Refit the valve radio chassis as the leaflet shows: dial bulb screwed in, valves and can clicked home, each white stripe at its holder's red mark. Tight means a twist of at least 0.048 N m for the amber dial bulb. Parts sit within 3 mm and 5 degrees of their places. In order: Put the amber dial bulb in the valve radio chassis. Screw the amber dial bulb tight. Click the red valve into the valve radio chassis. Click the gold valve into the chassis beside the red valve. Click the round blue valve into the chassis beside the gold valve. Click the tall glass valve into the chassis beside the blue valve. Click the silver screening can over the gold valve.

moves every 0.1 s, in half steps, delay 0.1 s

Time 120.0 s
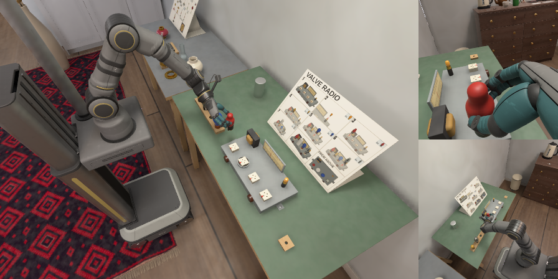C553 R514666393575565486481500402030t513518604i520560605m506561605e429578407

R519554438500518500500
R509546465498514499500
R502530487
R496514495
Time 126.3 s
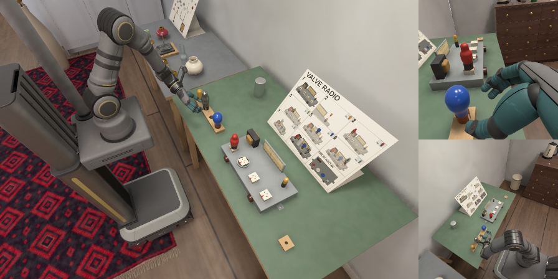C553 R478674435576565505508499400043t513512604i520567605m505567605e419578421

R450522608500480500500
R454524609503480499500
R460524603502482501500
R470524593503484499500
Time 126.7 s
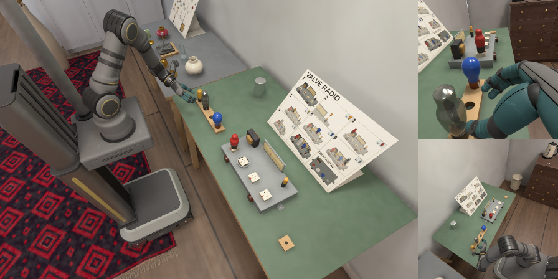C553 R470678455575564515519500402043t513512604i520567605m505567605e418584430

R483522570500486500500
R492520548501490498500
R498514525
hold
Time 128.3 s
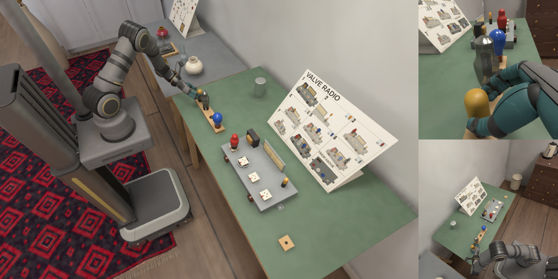C553 R477690468574564520526500403033t513516604i520562605m505562605e423596439

Rt500504500i500495500m500495500
Rt500504500i500495500m500495500
Rt500499500i500495500m501500500
Rt500503499i499499499m500499499
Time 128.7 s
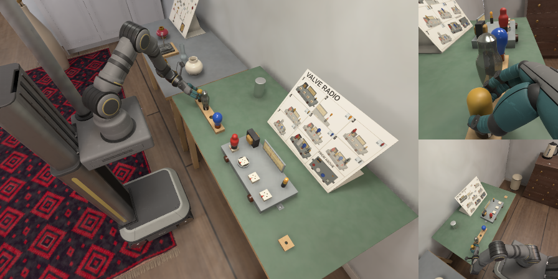C553 R478690468574564520526500403027t513518605i520557606m505558606e423596439

R497502498t501510498i499497499m500496498
Rt501518496i499494498m499492497
Rt501518495i499492498
R498498496t501517496i499491498m500491498
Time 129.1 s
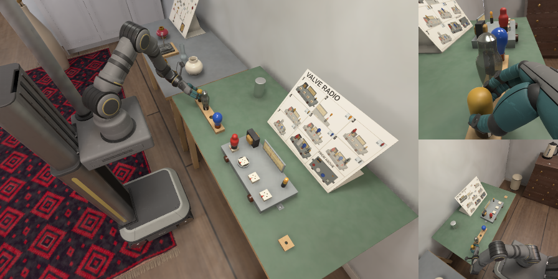C553 R478690468574564520526500403024t513520604i520557605m505557605e423596439

R498484496
R498466496m500491497
R498444496500496500500
R500428493500492500500
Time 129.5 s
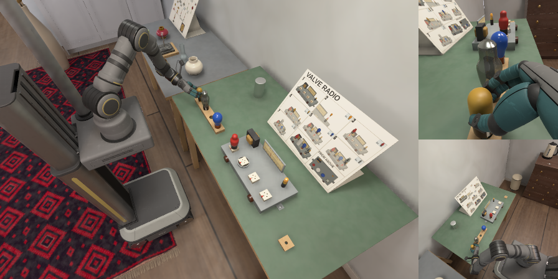C553 R477685468574564521527500404024t513520604i520556605m506557605e422592437

R504408486500488500500
R510392478500484500500
R516382465500482500500
R522384452500480500500
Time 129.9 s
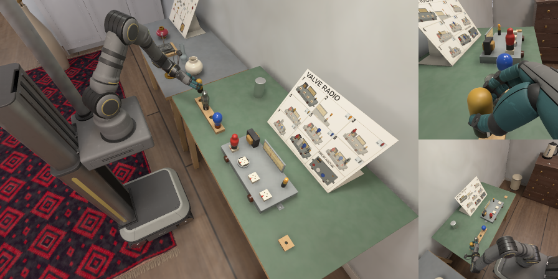C553 R479667465571565527536500407024t513520604i520556605m506557605e416579425

R530392436501480498500
R535402425501480498500
R541414412500480500500
R547426404498480499500
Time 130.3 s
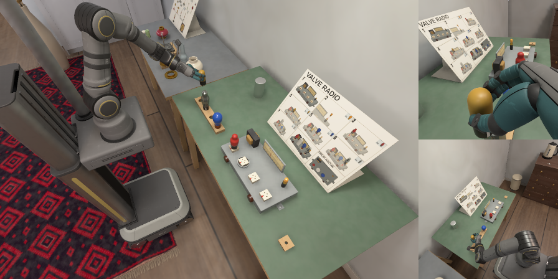C553 R486649454567564536547501412024t513520604i520556605m506557605e405568407

R551442394498480499500
R552454388500480500500
R554468385500480500500
R554478382501480498500
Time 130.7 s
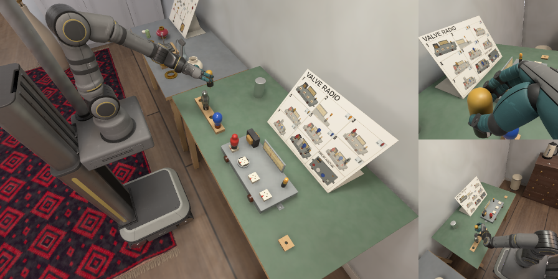C553 R495640435562564544558500419024t513520604i520556605m506557605e394565396

R554490382501480498500
R552498381501482498500
R544508393500484500500
R535512408497486501500
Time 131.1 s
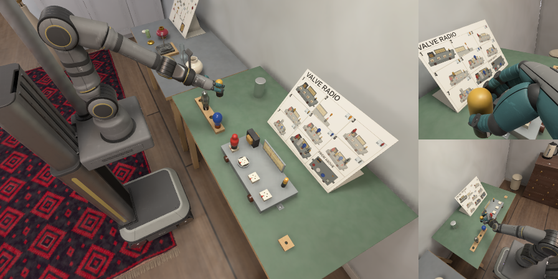C553 R505639416557563552567500426024t513520604i520556605m506557605e393565393

R529516421497486501500
R529516423498488499500
R530522422500488500500
R533524421500486500500
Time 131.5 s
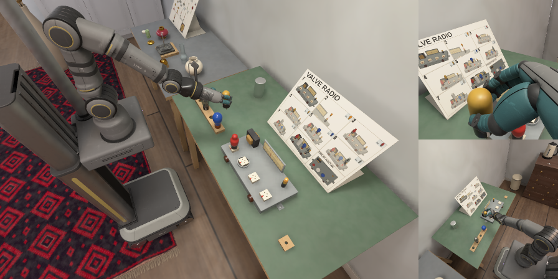C553 R511642403553564555572499431024t513520604i520556605m506557605e399565393

R535532415500484500500
R540540404500482500500e607530468
R541550395500480500500
R541560391500480500500
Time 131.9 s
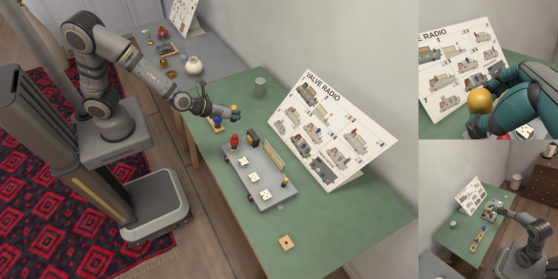C553 R518648387547564561579500439024t513520604i520556605m506557605e413569388

R537572397500480500500
R534582405500480500500
R528588418500480500500
R521590435500482500500
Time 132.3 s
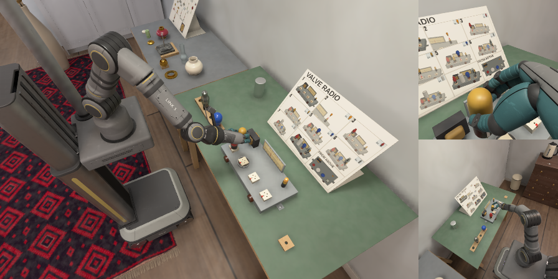C553 R524662370538564566586500450024t513520604i520556605m506557605e429579377

R511580457501486498500
R504564476499490497500
R501540488
R498520496498498499500
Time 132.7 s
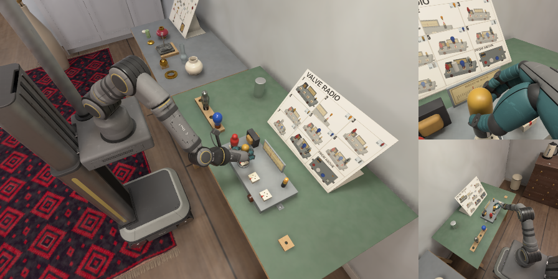C553 R526674364534564569590500456024t513520604i520556605m506557605e437589371

hold
hold
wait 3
R496500502
hold
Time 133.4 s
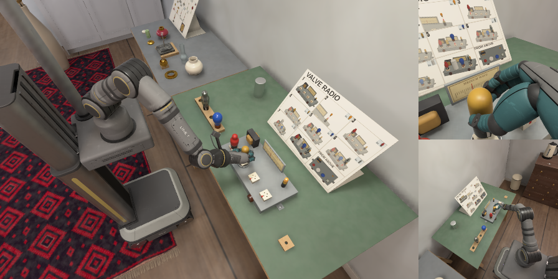C553 R526675364534564569590500456024t513520604i520556605m506557605e438590371

hold
R496502499502498501500
R496502499
hold
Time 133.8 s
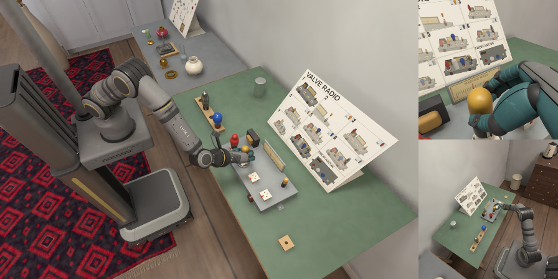C553 R526675365533564569590500457024t513520604i520556605m506557605e438590371

hold
R497506501497498501500
R498512499493494503500
R498518499492492504500
R498518499
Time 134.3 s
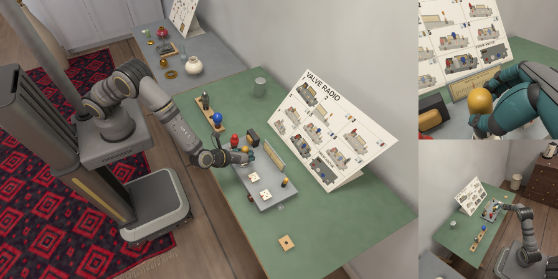C553 R526676365531566569591500459024t513520604i520556605m506557605e439591371

R497518501
R496516499497498501500
R496512499
hold
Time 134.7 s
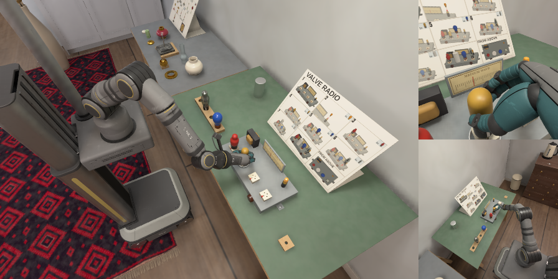C553 R526679365528568568592500461024t513520604i520556605m506556605e440592370

hold
R497504501t500517495
R497510501t501526491i498488497m499489496
R497516501t502530488i498486495m499486494
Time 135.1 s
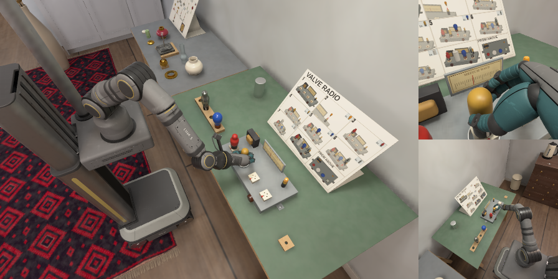C553 R526679365528568568592500461023t513520604i520556605m505556605e440592370

R496522499500498500500t502532487i498484495m499484494
R496526499
R496528499
R496530499502498501500
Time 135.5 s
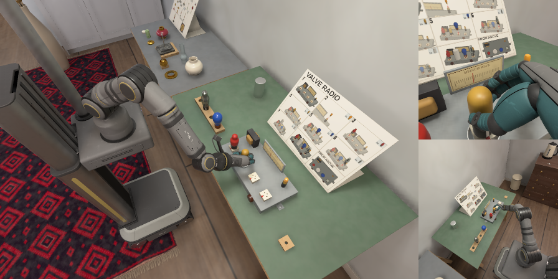C553 R527681364528568568593499462022t515521604i521556605m505556605e441594370

hold
R496522502t501531487i497483494
R496512502
R496506502
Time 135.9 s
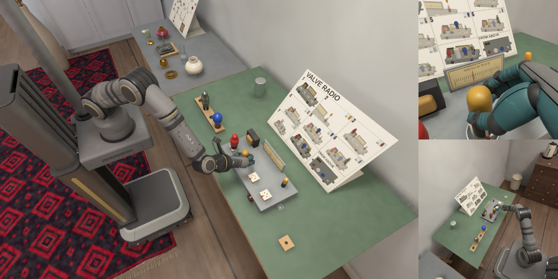C553 R527682364528567569593499463022t516521604i521556605m505556605e441595369

R496500502
R496496502
R494496501
hold
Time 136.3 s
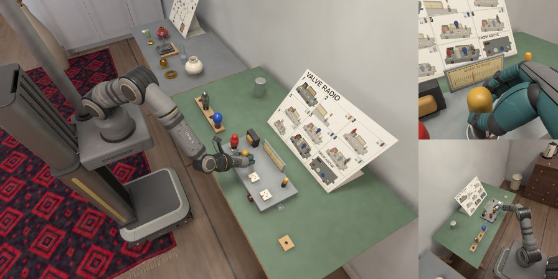C553 R527682364527567569593500463022t514521604i521556605m505556605e441594370

hold
R497498501498498499500t502524491i498488496m500488495
Rt501509498i499496499m500496499
Rt500499500i500501500m500501500
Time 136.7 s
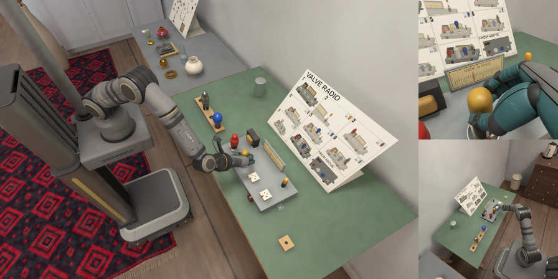C553 R527681365527568568593500463023t513520604i520556605m505556605e441594370

Rt500499500
Rt500499500i500502500m500502500
Rt501499500i500502500m500502500
Rt501495500i500505500m500506500
R496502499t500493500i500507500m500507500
Rt499495500
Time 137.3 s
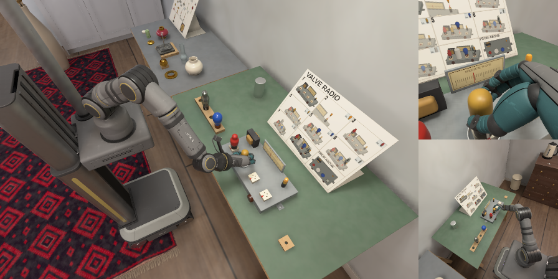C553 R527681365527568568593500463033t514516605i521561605m505562605e441594370

Rt499498500
hold
Rt500501500
hold
Rm501500500
hold
R496500499
R492492490
R487478477t500499500i499501500m500501500
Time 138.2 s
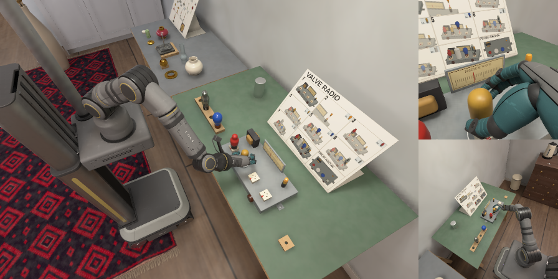C553 R526681365527568568593500463040t513513605i521565605m506566605e441594370

R475462469501504498500t500493500i499507500m500507500
R467450471501510498500t500491500i500509500m500509500
R454442501501522498500i500508500
R442438536501532498500
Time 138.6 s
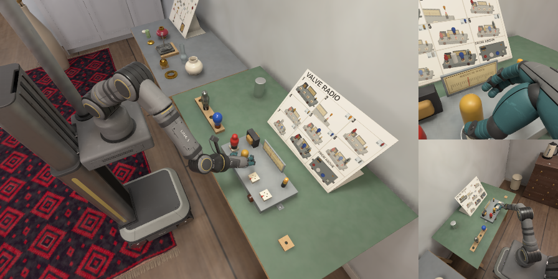C553 R523674360530567567592499460053t513507605i520573606m506573605e435587371

R439442577503538499500
R444448600503540499500
R454460613503542499500
R464468620502542501500
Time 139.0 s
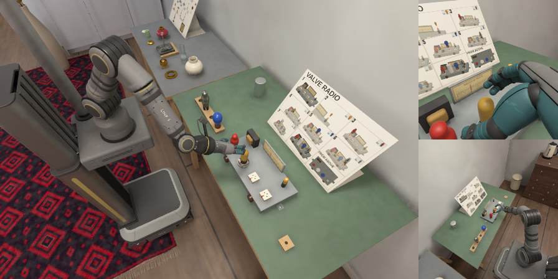C553 R514664373546566559579498439058t513504605i520575606m506575605e421573383

R467482619502540501500
R471492617502538501500e481492586
R464508613503540499500
R456524610503542499500
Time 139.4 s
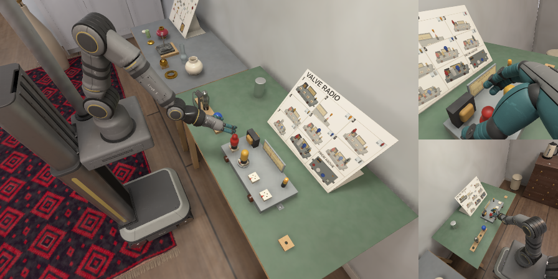C553 R509660394559566547562499422058t513504605i520575606m506575605e412568396

R441540600501544498500
R429554590501544498500
R425560573501542498500
R428560558501540498500
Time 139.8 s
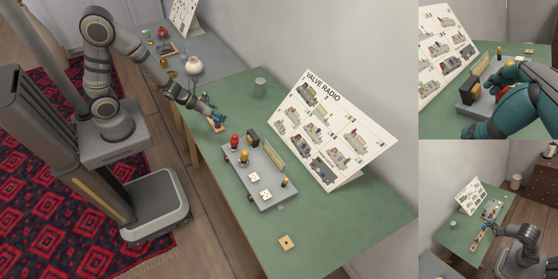C553 R500667411570564531540500409058t513504605i520575606m506575605e414571409

R442552541500532500500
R459544526500524500500
R477530513500514500500
hold
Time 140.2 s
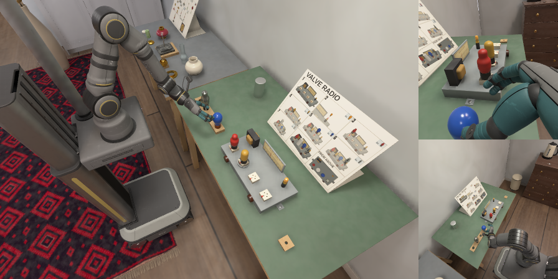C553 R490675418575564518523500403058t513504605i520575606m506575605e417576418

hold
hold
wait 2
R499500497
R501500496
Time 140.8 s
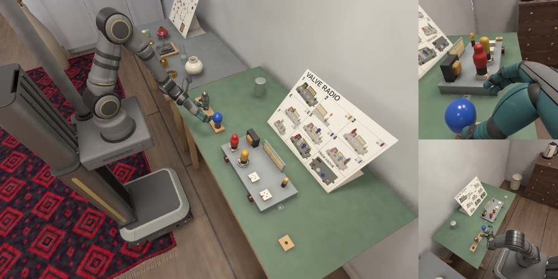C553 R490677419575564516522500402058t513504605i520575606m506575605e418576418

hold
R499502494
hold
hold
hold
